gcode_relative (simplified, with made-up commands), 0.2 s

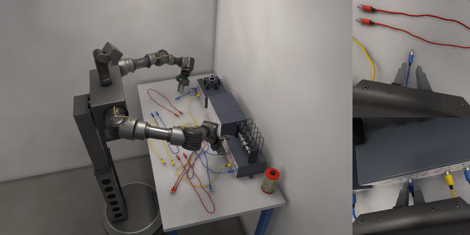R 662 -255 55, 47 -2 -88, -4 -100 0, 13. L 552 437 65, -33 -13 -94, -36 93 0, 26. Base. Camera 147 -1315 1413, 15 73 -67, 97 -24 -4

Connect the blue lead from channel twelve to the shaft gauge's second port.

T1 G91 G1 X-9.9 Y0.6 Z1.2 A0.0 B2.0 C0.0 S0.0
